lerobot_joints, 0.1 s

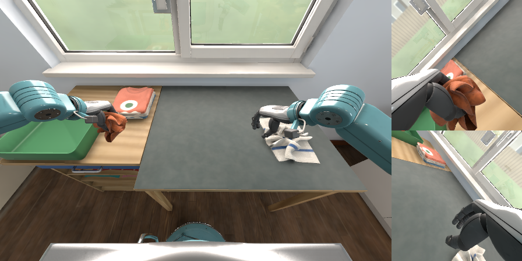R joints 46 59 -33 129 55 -78 31, 470 -239 913, 0 0 -100, 93 38 0, 29, tips 15 25 125, 21 69 125, 4 69 126. L joints 94 76 -90 123 57 -60 53, 499 319 911, 0 0 -100, -100 6 0, 19, tips 15 -25 124, 21 -58 125, 4 -59 125. Torso joints 244. Base. Head 0 52. Camera 170 0 1292, 62 0 -78, 0 -100 0
{"right_j1.pos": 46.2, "right_j2.pos": 59.2, "right_j3.pos": -33.5, "right_j4.pos": 129.5, "right_j5.pos": 55.1, "right_j6.pos": -78.2, "right_j7.pos": 31.0, "right_grip.pos": 30, "right_thumb_x.pos": 15.0, "right_thumb_y.pos": 24.9, "right_thumb_z.pos": 124.5, "right_index_x.pos": 21.2, "right_index_y.pos": 69.1, "right_index_z.pos": 125.2, "right_middle_x.pos": 4.0, "right_middle_y.pos": 69.0, "right_middle_z.pos": 125.5, "left_j1.pos": 94.2, "left_j2.pos": 75.5, "left_j3.pos": -90.2, "left_j4.pos": 122.7, "left_j5.pos": 56.9, "left_j6.pos": -60.4, "left_j7.pos": 52.7, "left_grip.pos": 19, "left_thumb_x.pos": 14.8, "left_thumb_y.pos": -25.1, "left_thumb_z.pos": 124.2, "left_index_x.pos": 20.5, "left_index_y.pos": -58.2, "left_index_z.pos": 125.1, "left_middle_x.pos": 3.9, "left_middle_y.pos": -59.1, "left_middle_z.pos": 124.9, "t1.pos": 244.1, "forward.pos": 0.0, "left.pos": 0.0, "turn_left.pos": 0.0, "pan.pos": 0.0, "tilt.pos": 51.6}

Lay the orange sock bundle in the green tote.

{"right_j1.pos": 46.2, "right_j2.pos": 59.2, "right_j3.pos": -33.5, "right_j4.pos": 129.4, "right_j5.pos": 55.1, "right_j6.pos": -78.2, "right_j7.pos": 31.0, "right_grip.pos": 31, "right_thumb_x.pos": 15.1, "right_thumb_y.pos": 24.1, "right_thumb_z.pos": 124.7, "right_index_x.pos": 21.2, "right_index_y.pos": 69.5, "right_index_z.pos": 125.3, "right_middle_x.pos": 4.0, "right_middle_y.pos": 69.5, "right_middle_z.pos": 125.7, "left_j1.pos": 93.4, "left_j2.pos": 79.1, "left_j3.pos": -89.2, "left_j4.pos": 115.5, "left_j5.pos": 62.1, "left_j6.pos": -55.8, "left_j7.pos": 42.3, "left_grip.pos": 17, "left_thumb_x.pos": 15.1, "left_thumb_y.pos": -27.0, "left_thumb_z.pos": 123.9, "left_index_x.pos": 20.5, "left_index_y.pos": -56.5, "left_index_z.pos": 124.1, "left_middle_x.pos": 3.9, "left_middle_y.pos": -59.2, "left_middle_z.pos": 124.5, "t1.pos": 244.1, "forward.pos": 0.0, "left.pos": 0.0, "turn_left.pos": 0.0, "pan.pos": 0.2, "tilt.pos": 51.6}
